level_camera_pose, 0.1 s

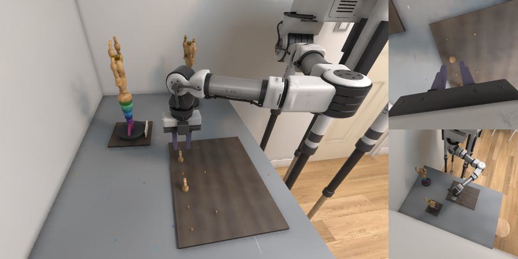R -27 414 461, -1 100 0, 98 1 18, 31. Base. Camera 495, 2 60 80, 100 -3 0
R493603365499600500598501518031 B500500500

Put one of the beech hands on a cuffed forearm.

R493605364499600500598501518031
